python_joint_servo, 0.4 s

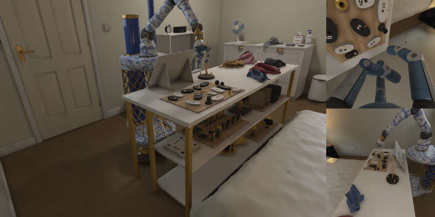R joints -40 38 -36 107 -27 18 75, 625 3 988, 50 -37 -79, 64 -46 62, 34, tips 0 28 102, 20 11 147, -20 11 146. Torso joints 583. Base. Camera 1458 -1053 1249, -70 59 -40, 66 75 -5
arm.servo_j([-0.694, 0.658, -0.623, 1.865, -0.480, 0.306, 1.317])
arm.gripper.move(0.034)
arm.move_thumb(0.000, 0.028, 0.102)
arm.move_index(0.020, 0.011, 0.147)
arm.move_middle(-0.020, 0.011, 0.146)
torso.move(0.583)
base.move(0.000, 0.000, 0.000)

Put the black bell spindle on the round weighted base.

arm.servo_j([-0.387, 0.950, -0.486, 1.509, -0.412, 0.286, 1.237])
arm.gripper.move(0.033)
arm.move_thumb(0.000, 0.028, 0.103)
arm.move_middle(-0.020, 0.012, 0.146)
